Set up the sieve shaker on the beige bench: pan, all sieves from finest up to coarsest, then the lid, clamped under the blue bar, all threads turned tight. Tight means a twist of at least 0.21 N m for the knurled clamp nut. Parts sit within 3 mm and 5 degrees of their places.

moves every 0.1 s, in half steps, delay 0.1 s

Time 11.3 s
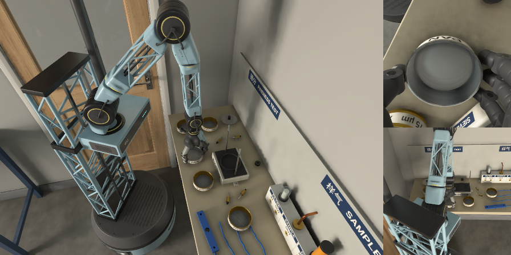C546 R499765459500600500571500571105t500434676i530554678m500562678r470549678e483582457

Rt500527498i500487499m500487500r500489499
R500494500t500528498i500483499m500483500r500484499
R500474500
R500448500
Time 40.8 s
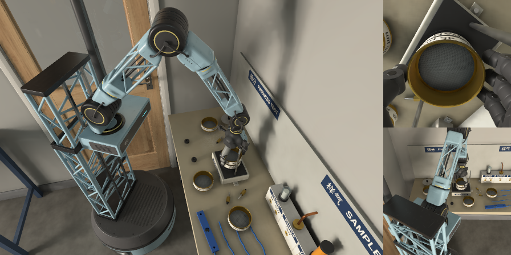C546 R548745441500600500572500569112t500431676i530561679m500566678r470559678e481582435

Rt500496500m500505499
Rt500501500m500501500
Rt500501500m500499500
Rm500498500
R498486499
R498462499m500499500
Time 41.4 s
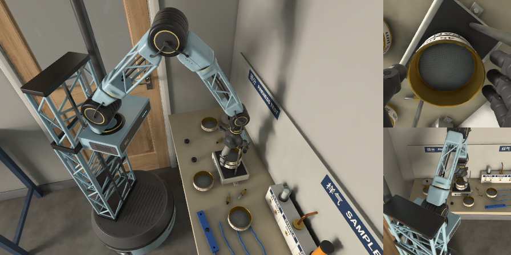C546 R548745441500600500572500569121t500428676i530570678m500571678r470570678e481582435

R500436500
R502414501
R502400501
R500392500
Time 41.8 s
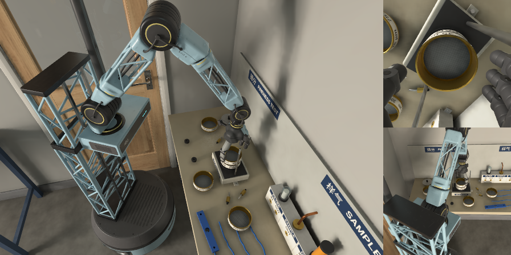C546 R548733441501600500572500570120t500427676i530570678m500570678r470570678e474575435

R495394496499494502500
R488400493499490502500
R477418484502488501500
R461444475502486501500
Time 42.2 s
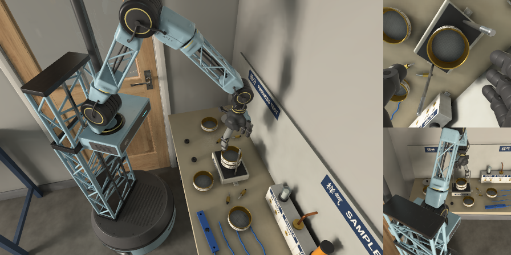C546 R547711440501600499569500572120t500427676i530570678m500571678r470570678e460565437

R446480462502484501500
R431514455500482503500
R426542452499480502500
R428562453500478500500
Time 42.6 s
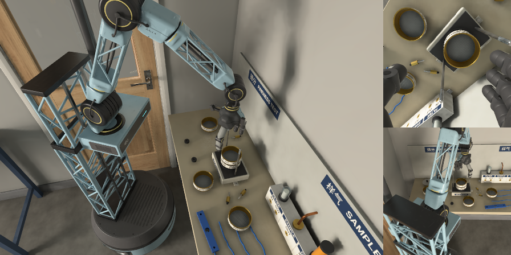C546 R537705433500600500560500580120t500427676i530570678m500571678r470570678e449560435

R432574457500476500500
R438580459500476500500
R444586464499476502500
R450592466499476502500
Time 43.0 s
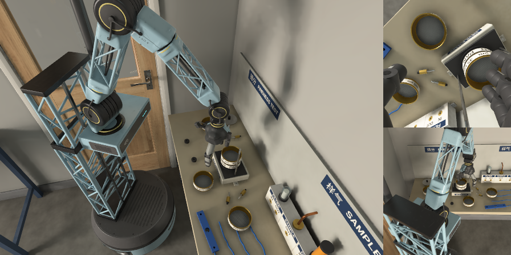C546 R523720423500600500546500589120t500427676i530570678m500571678r470570678e449561428

R457596471500478500500
R465596477500482500500
R472590483500486500500
R486578492498488499500
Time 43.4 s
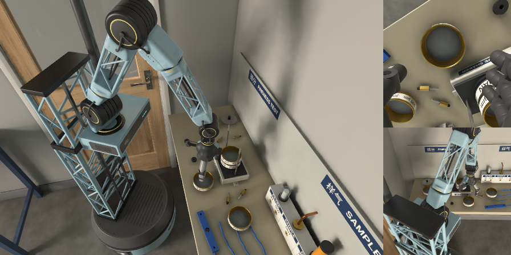C546 R513740417500600500531500595120t500427676i530570678m500571678r470570678e459569420

R492554497
R497524500
hold
R498498499500500500500
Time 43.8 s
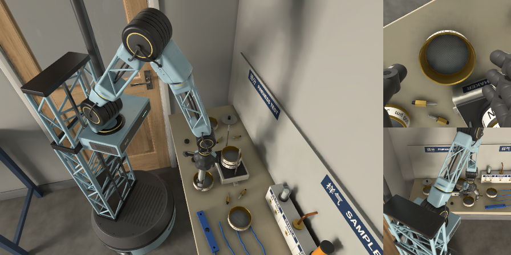C546 R512752416500600500526500596120t500427676i530570678m500570678r470570678e468576417

R500500500
R500500500
R499508502t500503500i500498500m500498500r500498500
R497522500t500505501i500499500m500497500
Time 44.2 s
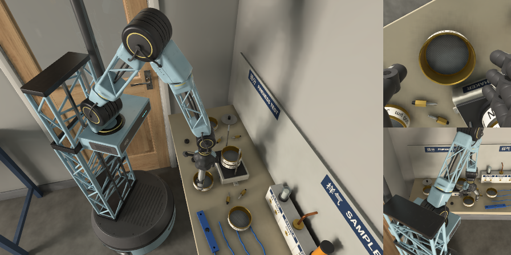C546 R512752416500600500526500597120t500427676i530570678m500570678r470570678e467576417

R497536500t500501500i500500499m500499500r500499500
R497546500t500502500i500499500m500499500r500499500
R497548500t500508501i500496501m500496501r500496501
R500544500t500501500i500499500m500499500r500499500
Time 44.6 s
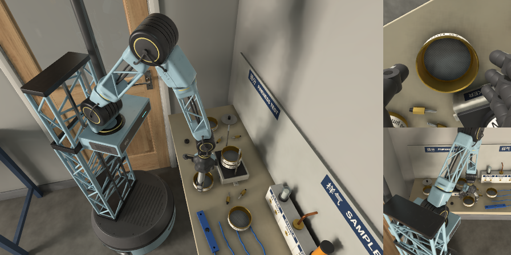C546 R511758416500600500526500596116t500430676i530569678m500569678r470569678e473580417

R500530500t500505500i500496500m500496500r500497500
Rt500496499i500501499m500501499r500501499
Rm500502500
hold
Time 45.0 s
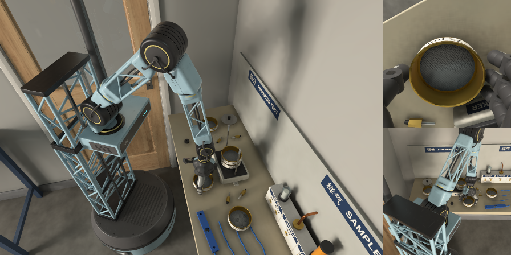C546 R511765416500600500526500596109t500434676i530566678m500566678r470566678e479585417

Rt500498500r500501500
Rt500504500i500496500m500495500r500496500
R500500500t500508500i500492500m500491500r500492500
Rt500511500i500489500m500488500r500489500
Rt500510500i500488500m500488500r500489500
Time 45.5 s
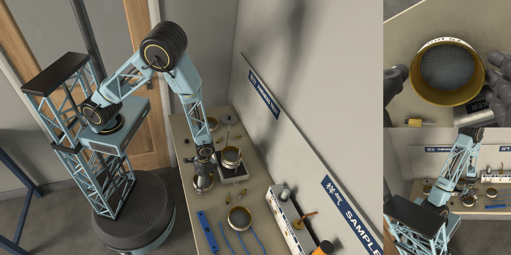C546 R511765416500600500526500596108t500433676i530564678m500564678r470565678e478585417

Rt500501500i500488500m500501500r500489500
Rt500495500i500488500m500501500r500488500
Ri500499500r500488500
Rt500505500i500499500m500497500r500500501
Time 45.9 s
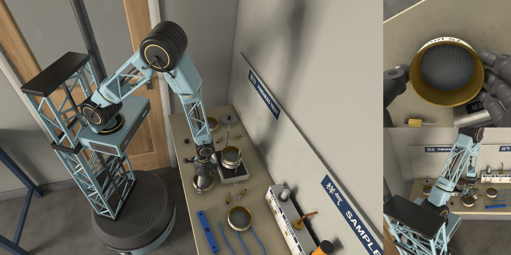C546 R511765416500600500526500596103t500435676i530552678m500561678r470552678e479585417

Rt500519500i500497500m500491500r500499500
Rt500530499i500489499m500486500r500496499
R500486500t500528499i500488499m500487500r500491499
R500462500t500529498i500483499m500483500r500486499
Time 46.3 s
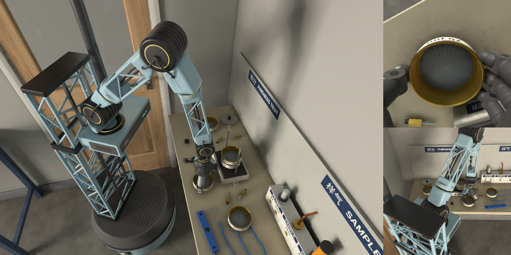C546 R511765416500600500526500596099t500438676i530552678m500560678r470552678e478585417

R500432500t500528498r500485499
R500406500
R503392502500506500500
R511386506500514500500
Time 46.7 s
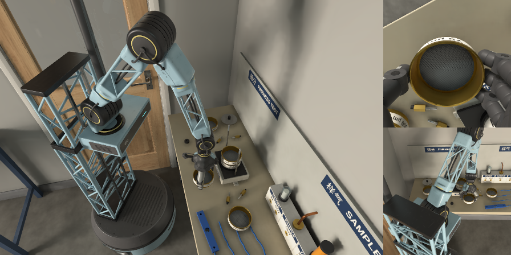C546 R511752416500600500526500596098t500438676i530551678m500559678r470551678e468576417

R520386513502518501500
R531388519502522501500
R541394525502524501500
R551398532500524500500
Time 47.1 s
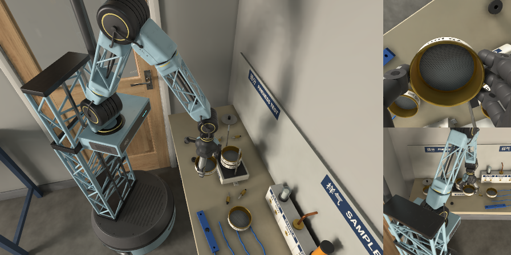C546 R514729418500600500538500593098t500438676i530551678m500559678r470551678e450563423

R559406539500526500500
R566414542500526500500
R575428547502526501500
R584442551502526501500
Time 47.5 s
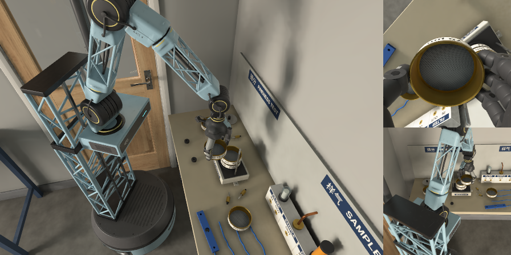C546 R526709426501600500554500584098t500438676i530551678m500559678r470551678e444558432

R584466551500522500500
R577494548500518500500
R559530539500514500500
R539564525500512500500
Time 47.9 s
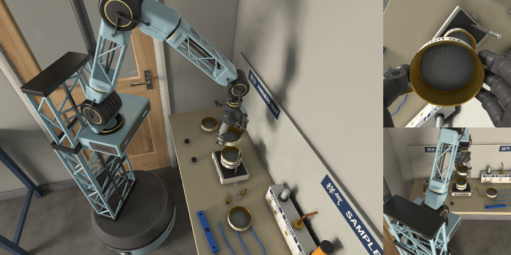C546 R543701437500600500567500574098t500438676i530551678m500559678r470551678e451561435

R520592513500508497500
R508608503
R500604500501500498500
R497590498
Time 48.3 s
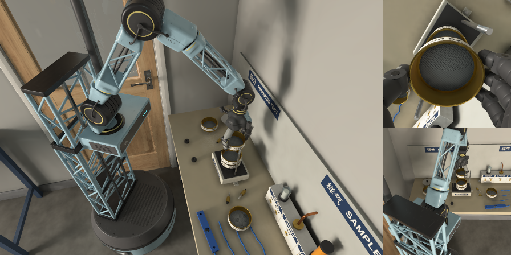C546 R548718441500600500572501569098t500438676i530551678m500559678r470551678e465569435

R496562499
R497528500
hold
hold
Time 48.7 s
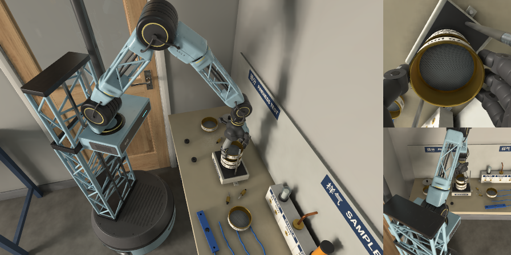C546 R548732441500600500572500569098t500438676i530551678m500559678r470551678e473575434

hold
R500504500
R497508500
R497512500
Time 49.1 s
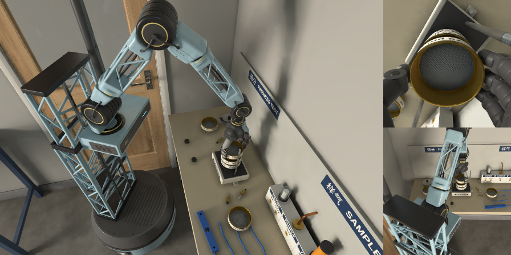C546 R548732441500600500572500570098t500438676i530551678m500559678r470551678e473575434

R500512500
R500512500
R500510500
R500508500
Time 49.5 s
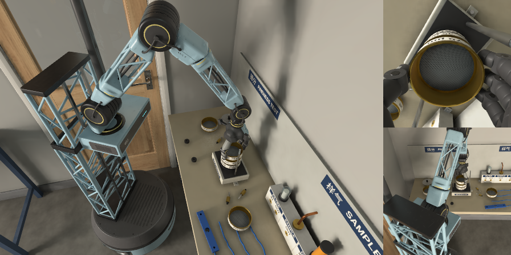C546 R548735441500600500572500570098t500438676i530551678m500559678r470551678e475576434

R500506500
hold
hold
hold
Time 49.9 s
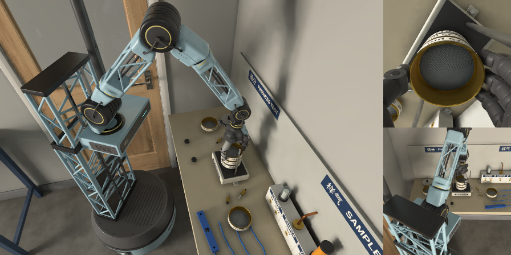C546 R548736441500600500572500570098t500438676i530551678m500559678r470551678e475577433

Rt500514500i500492499m500491500r500493499
Rt500501500i500499500m500500501r500500501
Rt500499500i500501500m500501500r500501500
hold
Rt500499500i500501500m500501500r500501500
Ri500501500r500501500
Rt500496500i500505500m500505500r500505500
Rt500492500i500514500m500508500r500513500
Rt500490500i500516500m500510500r500515500
Ri500513500m500509500r500513500
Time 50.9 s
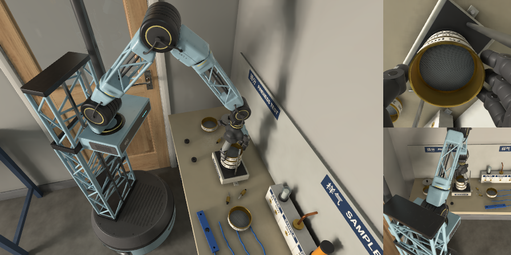C546 R548736441500600500572500570112t500431676i530561678m500567678r470561679e476577433

Rt500497500m500505499
Ri500502500m500501500
Rm500498500
hold
R500486500m500498500
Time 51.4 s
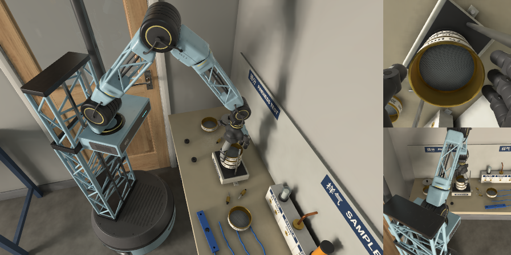C546 R548736441500600500572500570122t500427676i530570678m500572678r470570679e476577434

R500464500
R498448506
R495448516500502500500
R489458540500504500500
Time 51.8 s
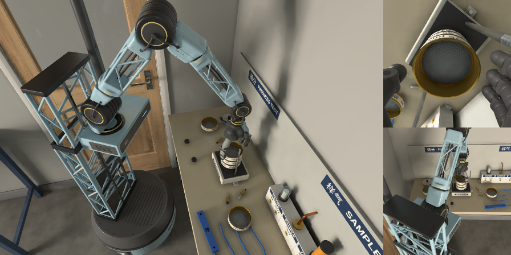C546 R548730441500600500572500569120t500427676i530570678m500571678r470570679e472574434

R481474569500504500500
R474490594499506502500
R470502606499508502500
R470512609500508500500
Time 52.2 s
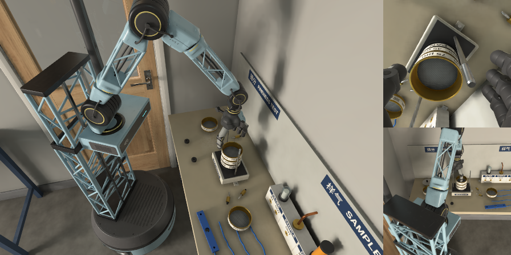C546 R544724454500600500574500567120t500427676i530570678m500571678r470570679e467569441

R468518608500508500500
R470524606500510500500
R470528606500510500500
R470532606502510501500
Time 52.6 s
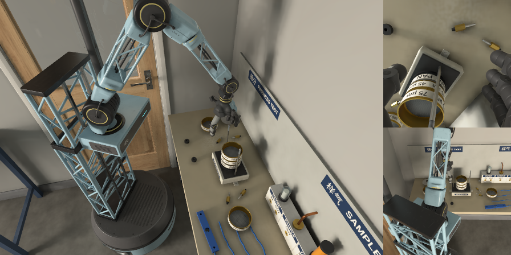C546 R537727477500600499579500562120t500427676i530570678m500571678r470570679e467569454

R470534606503510500500
R471538605501508498500
R471542602500508500500
R472548597500508500500
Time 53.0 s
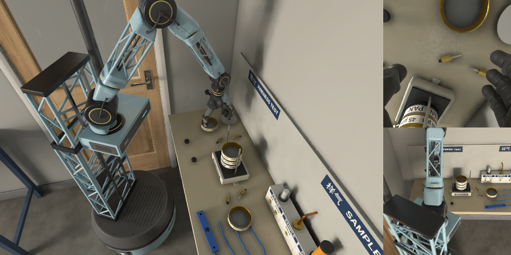C546 R530736501500600499583500556120t500427676i530570678m500571678r470570679e471573471

R475554590500508500500
R479558572501506498500
R486558547
R493546522501502498500
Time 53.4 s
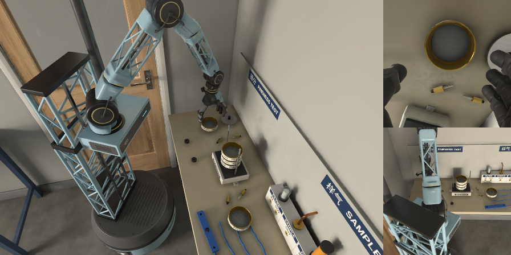C546 R525746517500600499586501551120t500427676i530570678m500571678r470570679e475579482

R498522506
hold
hold
hold
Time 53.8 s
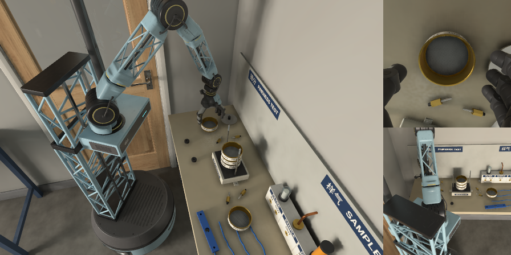C546 R524752520500600500586500550120t500427676i530570678m500571678r470570679e478582486

R500514500t500503500i500498500m500498500r500498500
R501530498t500505501r500499500
R501544498t500501500i500499500m500499500r500500499
R500550500t500501500m500499500
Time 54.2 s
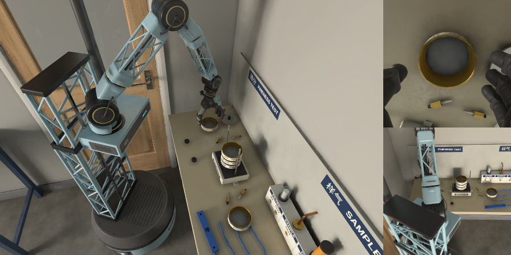C546 R524755520500600500586500551118t500429676i530569678m500569678r470569679e479584487

R498546499t500508501i500496501m500495501r500496501
R501538498t500499500i500499500m500499500r500499500
R501520498t500503500i500498500m500498500r500497500
Rt500497499i500501499m500501499r500501499
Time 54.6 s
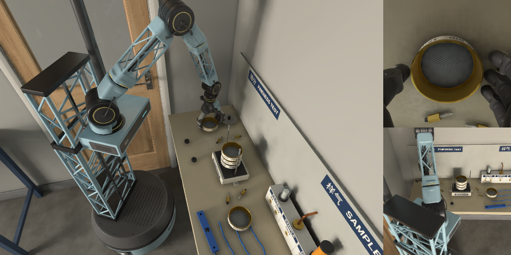C546 R524764520500600500586500551111t500433677i530567679m500567679r470567679e484591491

hold
hold
R500500500t500501500i500498500m500498500r500498500
Rt500505500i500495500m500494500r500494500
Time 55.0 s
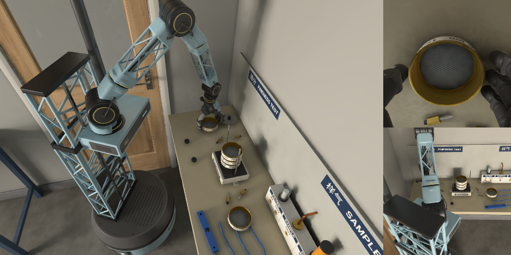C546 R524765520500600500586500551114t500430676i530568678m500568678r470568678e485591491

Rt500509500i500491500m500491500r500490500
Rt500511500i500489500m500489500r500489500
Rt500509500i500488500m500489500r500488500
Rt500495500i500488500m500499500r500488500
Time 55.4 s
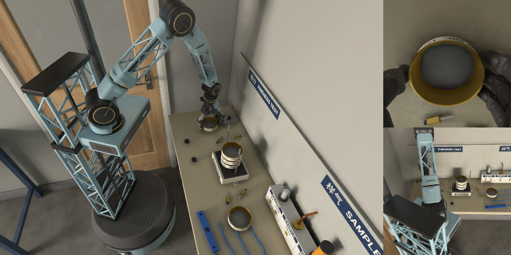C546 R524765520500600500586500551100t500437676i530558678m500560678r470558678e485591491

Ri500488500r500488500
Rt500499500i500500501m500499500r500500501
Rt500513500i500500501m500494500r500500501
Rt500525500i500497500m500489501r500497500
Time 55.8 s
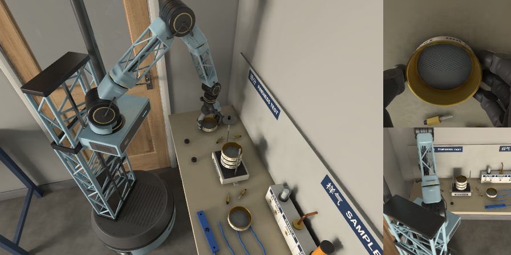C546 R524765520500600500586500551102t500434676i530552679m500559678r470550679e485591491

R500496500t500529499i500491499m500487501r500489499
R500476500i500489498m500485500r500487498
R500450497t500527498i500484498m500481499r500483498
R501422493502498501500
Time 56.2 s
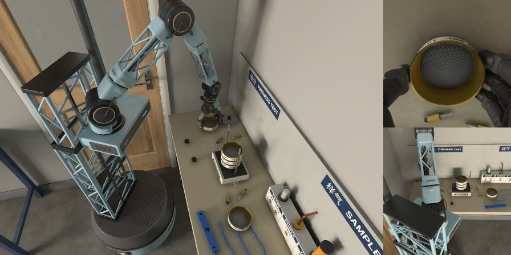C546 R524762520500600500586500551098t500439676i530552678m500560678r470551678e484590490

R503406487502496501500
R507396478500496500500
R508394471499494502500
R511396463499494502500
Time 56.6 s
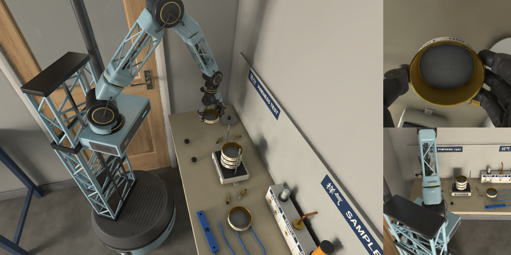C546 R525742517501600500585499553097t500438676i530552678m500559678r470550678e474578482

R514400453499494502500
R515404446500494500500
R518408438502494501500
R521414432500494503500
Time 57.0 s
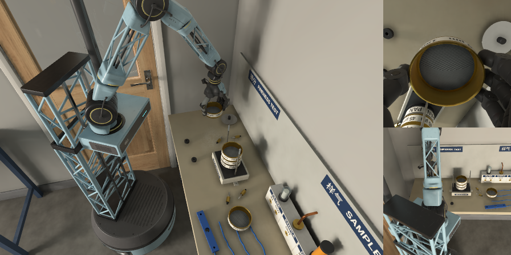C546 R529719505501600500582499557097t500438676i530552678m500559678r470550678e460565467

R523418426499494502500
R522424421500494500500
R523430416500494500500
R525438410499494502500
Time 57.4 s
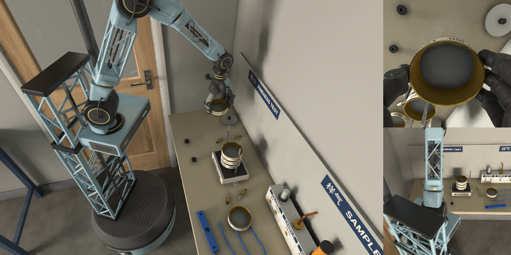C546 R533705491500600501580499561097t500438676i530552678m500559678r470550678e453560460

R528444407499494502500
R527452404500494500500
R528460400500494500500
R529474395499494502500
